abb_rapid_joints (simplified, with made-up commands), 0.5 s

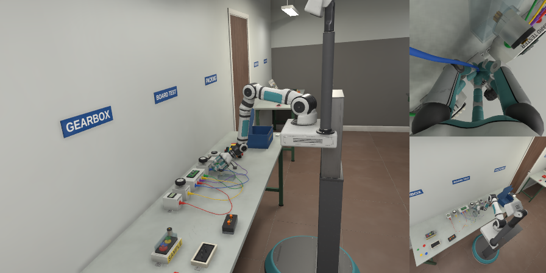R joints 20 72 99 -59 -53 24, 659 -37 44, 70 47 -53, 57 7 82, 6, tips 0 -13 146, 13 -4 146, 8 7 145, -5 8 144, -9 -4 144. Torso joints 833. Base. Camera -59 1758 843, 38 -88 -28, -93 -37 -8
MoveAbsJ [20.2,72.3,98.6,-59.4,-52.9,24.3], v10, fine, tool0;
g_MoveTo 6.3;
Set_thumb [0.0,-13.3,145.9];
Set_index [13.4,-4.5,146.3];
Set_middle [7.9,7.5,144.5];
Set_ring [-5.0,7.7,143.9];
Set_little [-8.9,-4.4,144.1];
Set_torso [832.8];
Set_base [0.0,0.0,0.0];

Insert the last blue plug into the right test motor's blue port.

MoveAbsJ [19.8,72.5,97.7,-59.3,-52.6,24.7], v20, fine, tool0;
g_MoveTo 0.0;
Set_thumb [0.0,-7.7,142.1];
Set_index [1.8,0.0,138.7];
Set_middle [1.2,1.9,139.4];
Set_ring [-1.7,2.2,139.4];
Set_little [-2.6,-0.8,139.0];
Set_base [0.1,0.0,0.0];
